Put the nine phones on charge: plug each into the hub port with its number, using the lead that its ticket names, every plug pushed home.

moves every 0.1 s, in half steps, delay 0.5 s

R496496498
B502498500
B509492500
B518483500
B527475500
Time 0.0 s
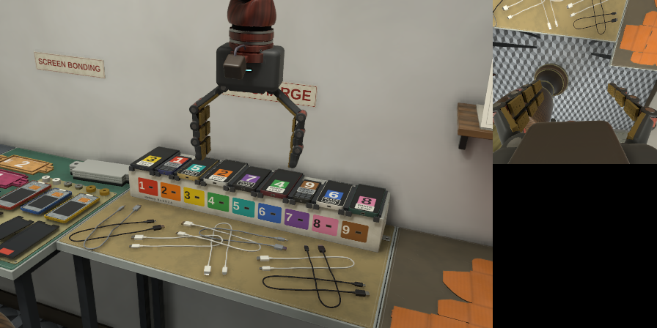C524 R502575423501600500598499479132e414472375

B534468500
B540463499
B543460499
B543460499
B541461500
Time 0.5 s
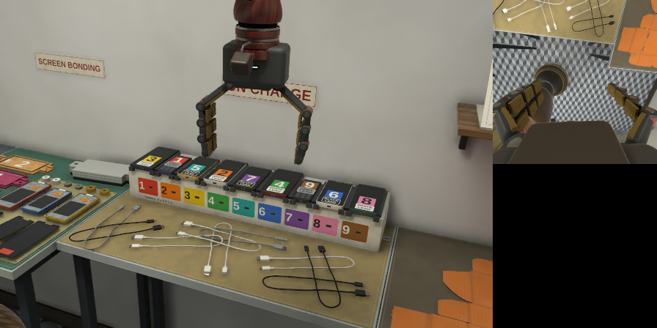C524 R507574427501600500598499479132e421473380

B537465500
B531471500
B523479500
B514487500
hold
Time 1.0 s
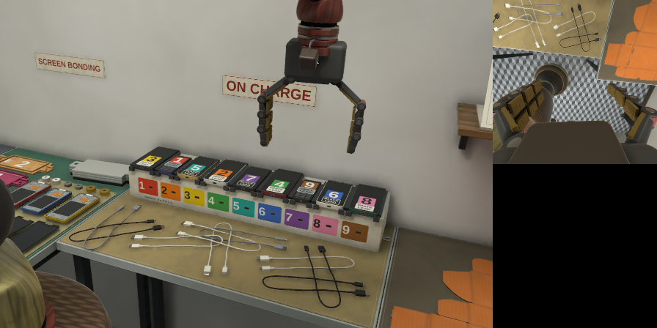C524 R532575443500600500598500479132e444472396

hold
hold
hold
hold
hold
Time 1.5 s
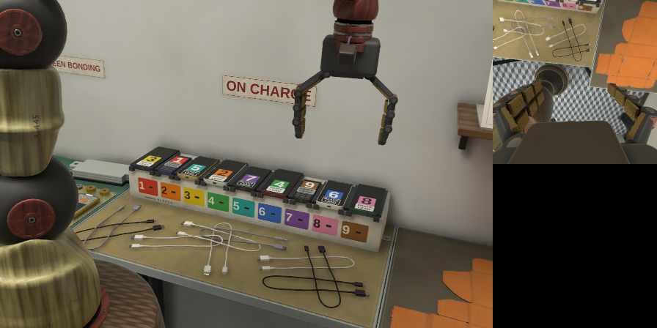C524 R543575451500600500598500479132e455472403

R498498499
hold
hold
hold
R482508517500502500460
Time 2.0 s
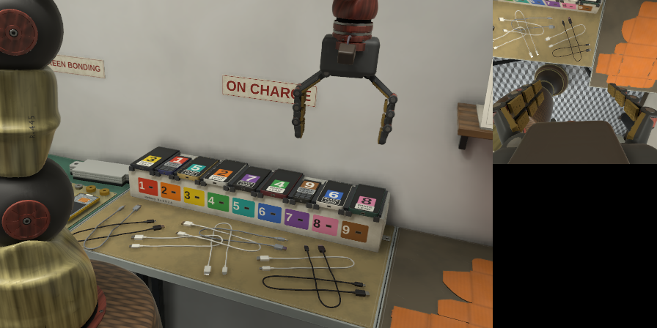C524 R543575451500600500598500479132e456473404

R464520542500502500460
R439534572500504500460
R423542588500506500500
R414548597500506500460
R415550600502506501460
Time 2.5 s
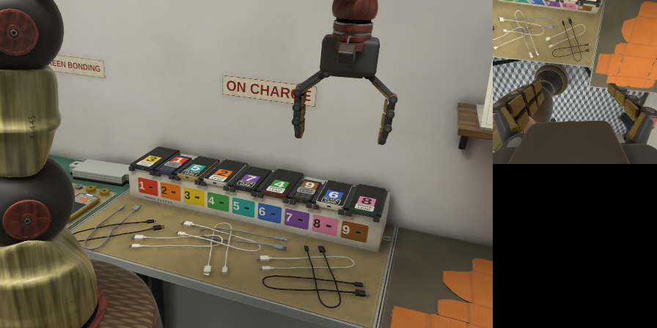C524 R542575452500600500598500478132e455472404

R415548600502506501460
R416550598502508501460
R415550600502508501460
R415550600504506502460
R417550601504506502460
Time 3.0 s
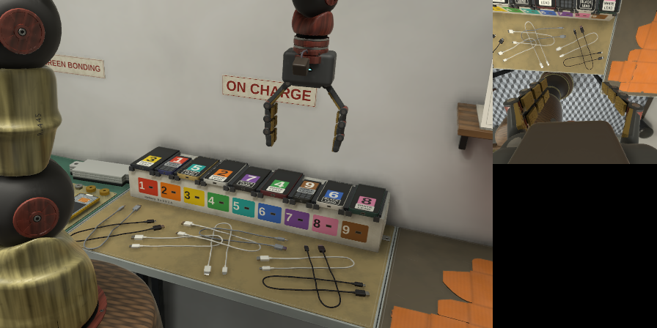C524 R525586474501600499596499474105e453474411

R419546597503506499460
R432540581503506499466
R447530560
R471514532504502502500
R487504511
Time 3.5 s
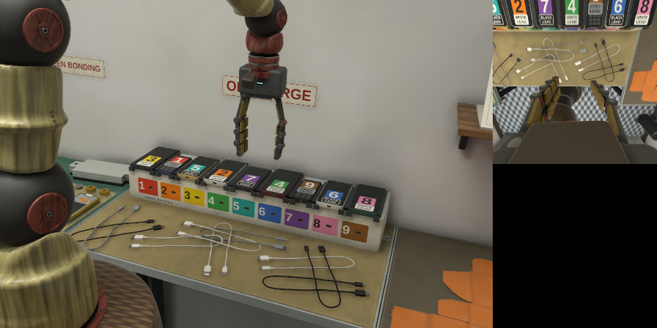C524 R505600499500600499595499468059e452478425

hold
hold
hold
hold
hold
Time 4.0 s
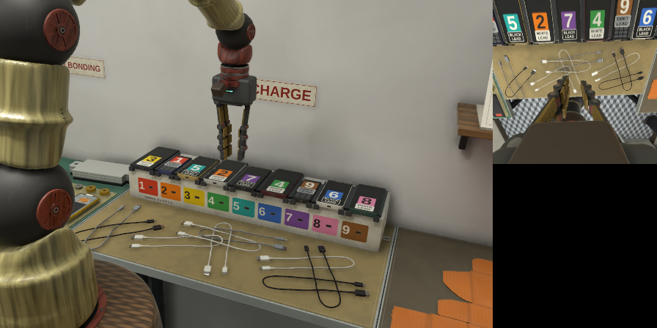C524 R493607513501600500594499465025e451482434

hold
R499494497
hold
R499494497
hold
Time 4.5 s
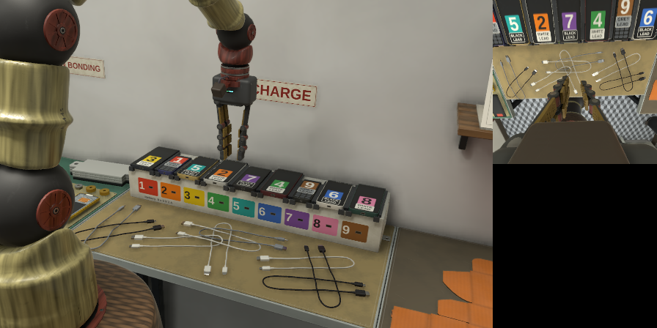C524 R493607513500600500594500465025e451482434

hold
R489510503500486500503
R477526508503468499500
R463548519505446498500
R455560526507432499500
R450570530507424499500
R451572528506422501500
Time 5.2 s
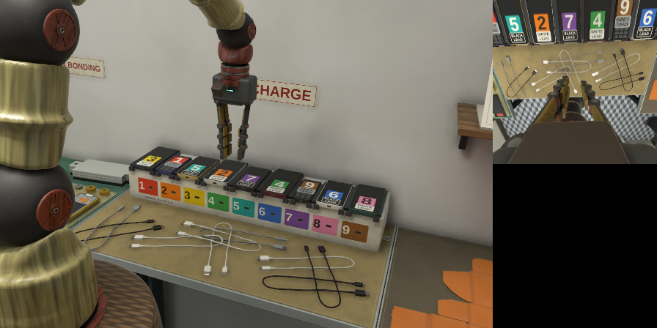C524 R493606513500600500594500465025e451482434

R451570528506422501500
R452572527505422503500
R455574526507422504500
R456576524507422504500
R457576525506422506500
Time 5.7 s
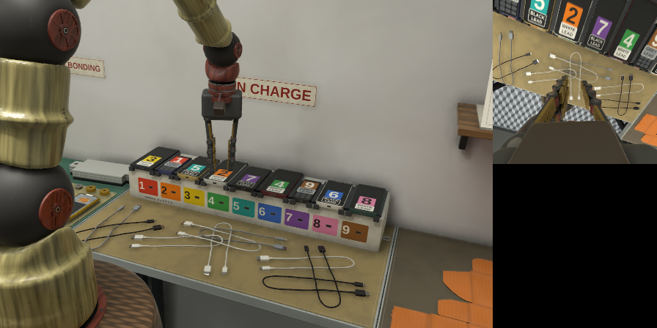C524 R484621519500600504599499516028e450487442

R461574522504424505500
R467566519504440505500
R475550514503458504500
R486528506504478502500
R496510500
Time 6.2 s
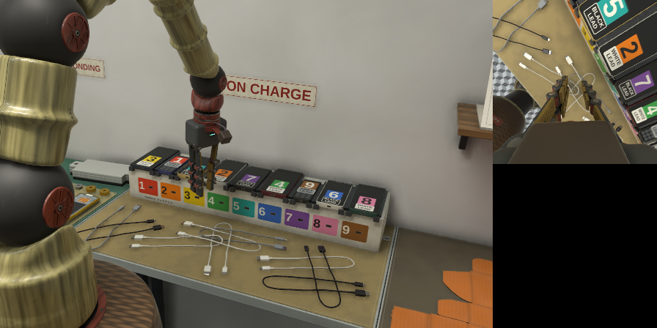C524 R472640526494600506567499575028e451498454

R499500497502498501500
hold
hold
hold
hold
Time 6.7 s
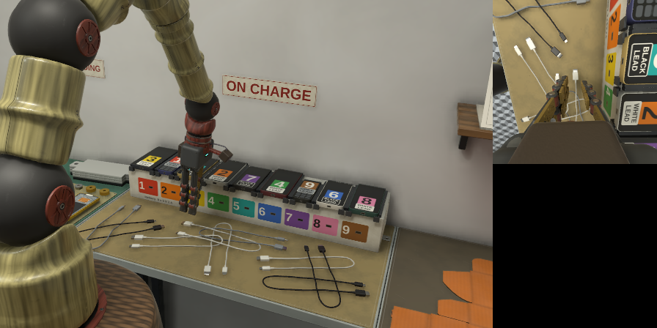C524 R466654531489599504532499595028e451506462

R504514497499502497500
R508532498498504495500
R508550498498504495500
R507552499500502496500
R504538497
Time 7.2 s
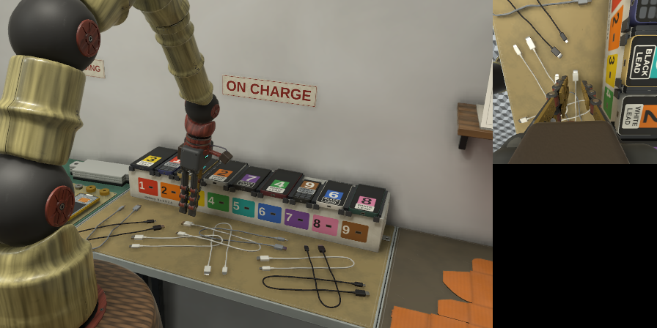C524 R466654531489599504532499595028e451506462

R502518496
hold
hold
R499498497500500500472
hold
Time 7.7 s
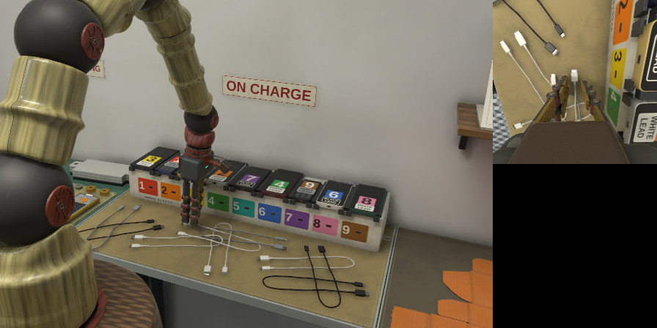C524 R467664531492600504534499594028e453513467

hold
hold
hold
hold
hold
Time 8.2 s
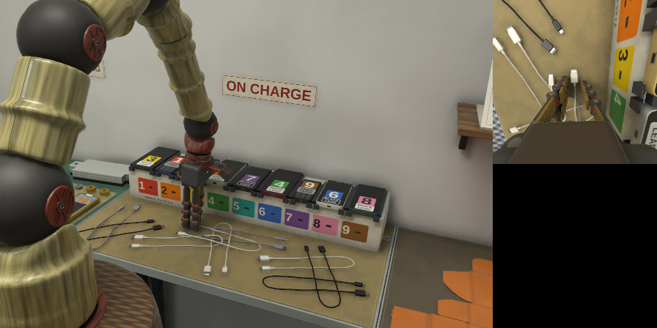C524 R467665531492600504534499594028e453513467

hold
hold
hold
hold
hold
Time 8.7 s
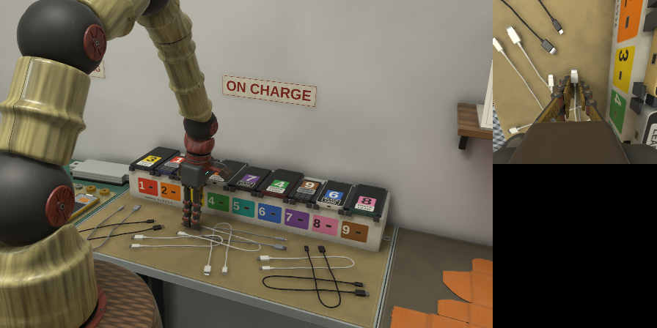C524 R467665531492600504534499594016e453513467

R494482503500510500500
R486470509500522500500
R476464515500546500500
R471472516501566503500
R469476520501578503500
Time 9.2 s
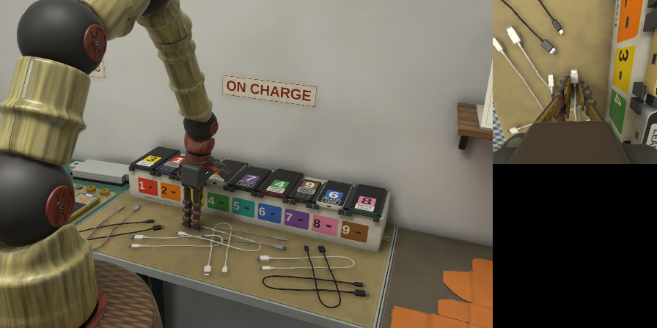C524 R467665531492600504534499594015e453513467

R469476520501580503500
R467474519502582501500
R467474519504582502500
R466476518504582502500
R467482519502582501500
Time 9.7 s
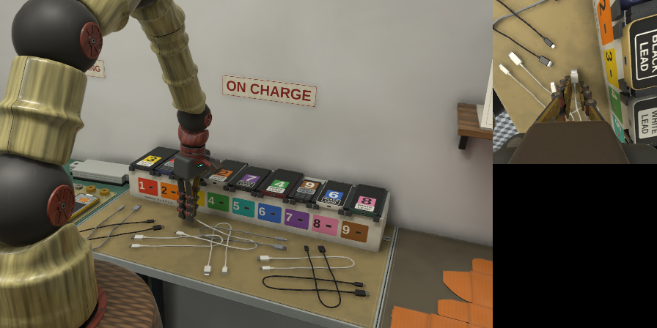C524 R462660534494600507564499576015e448509466

R466488521502582501500
R467494523502578501500
R466500525502560501500
R468502526502540501500
R479502518502520501500
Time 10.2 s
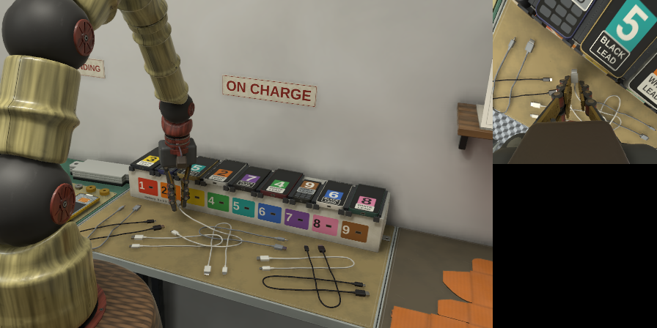C524 R454655539499599512599499517015e441505465

R492498507
hold
hold
hold
hold
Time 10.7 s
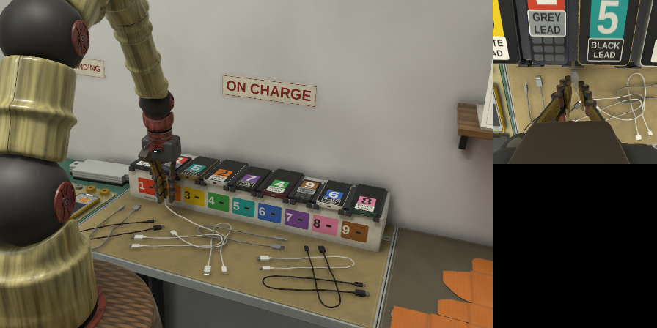C524 R445655546505599512594500466015e435508468

R502500505
R503502511
R505502512
R506498510
R507494513503500499500
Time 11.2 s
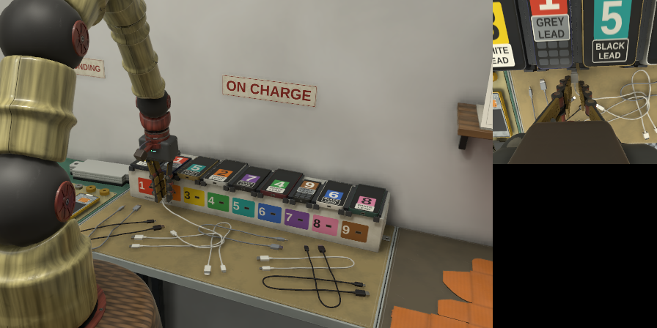C524 R445655546504599512594500465015e435508468

R508492515
R510492524505500498500
R515490535
R516490538508500498500
hold
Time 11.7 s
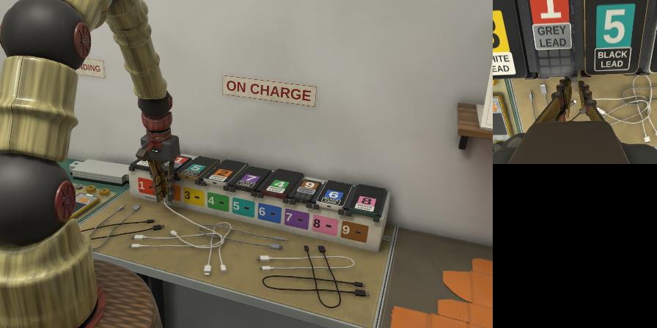C524 R446655549504599512594500465015e435509470

hold
hold
R504496509505500498500
R500496500500500500500
R497498496
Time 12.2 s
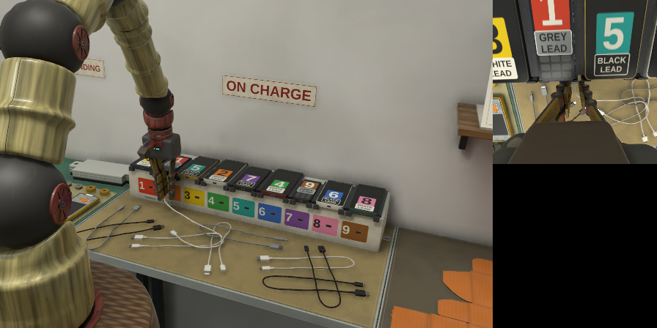C524 R446655551504599511594500465016e436512472

R498498495500500500500
R498498495
hold
hold
hold
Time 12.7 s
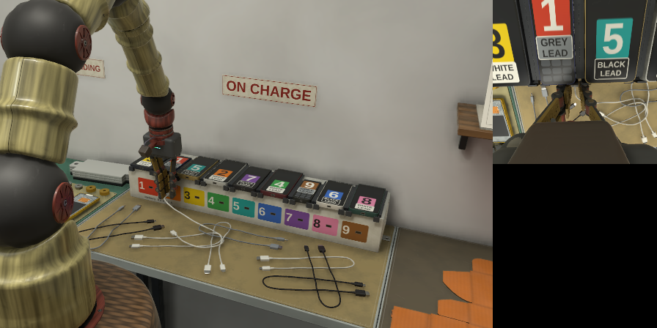C524 R446655552504599510594500465015e436511472

R502496496
hold
hold
R504496497
hold
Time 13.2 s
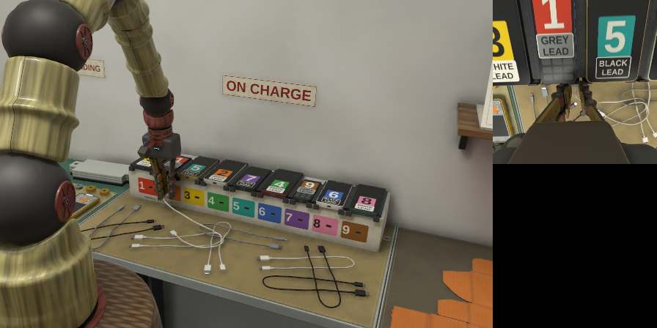C524 R446655551504599511594500465015e435510471

hold
hold
R498506490
R498518483
R498538478502502501500
R500546482503502499500
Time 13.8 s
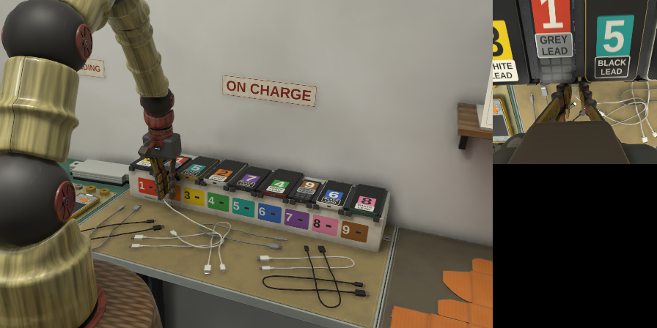C524 R446655551504599511594500465015e436510471

R503542486
R501524494503500499510
R502508496500500500506
hold
hold
hold
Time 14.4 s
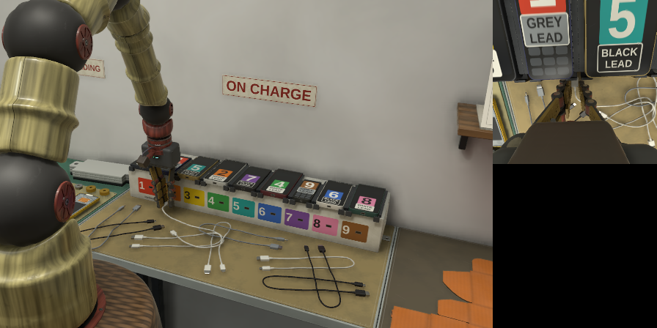C524 R446663548505599512593500464015e436514473

hold
hold
hold
hold
R498498490
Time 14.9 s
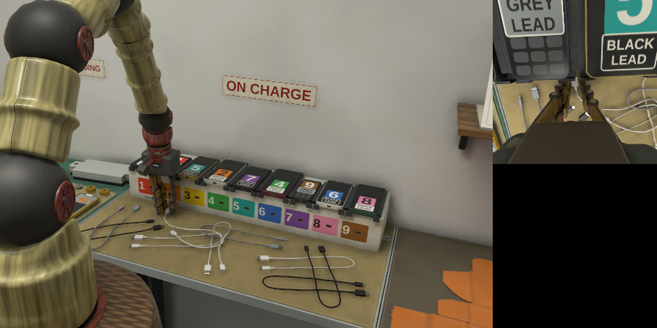C524 R446665547505599511593500464021e436515473

R495498484
R495498484
hold
hold
R501500498500500500479
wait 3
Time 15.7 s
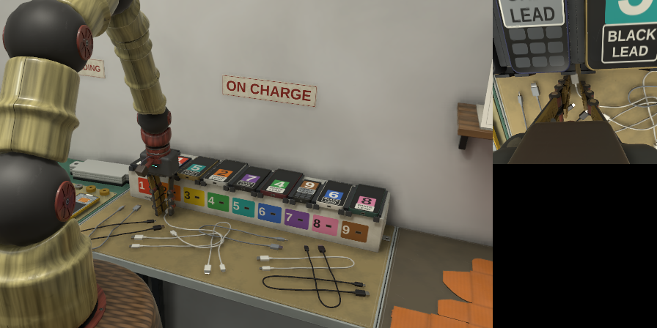C524 R445665546505599512593500464021e435514473

hold
R504498497
hold
hold
hold
hold
